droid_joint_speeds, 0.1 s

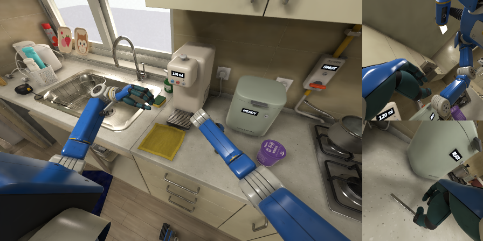R joints 49 -4 -37 52 -8 -95 96, 638 -6 963, 0 -1 -100, 60 -80 0, 10, tips 18 29 106, 17 65 108, 6 43 74. L joints 20 39 9 80 139 -94 -72, 500 267 1240, 0 -91 -42, 0 42 -91, 19, tips 15 -30 124, 21 -64 125, 4 -64 125. Torso joints 800. Base. Head 17 46. Camera 131 27 1591, 66 20 -72, 29 -96 0

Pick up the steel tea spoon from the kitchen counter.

[-0.01, -0.03, -0.01, -0.12, -0.02, 0.11, 0.04, 0.89, 0.000, 0.000, 0.000, 0.000, 0.000, 0.000, 0.000, 0.000, 0.000, 0.00, 0.00, 0.00, 0.00, 0.00, 0.00, 0.00, 0.80, 0.000, 0.000, 0.000, 0.000, 0.000, 0.000, 0.000, 0.000, 0.000, 0.000, 0.000, 0.000, 0.00, 0.00, 0.00]
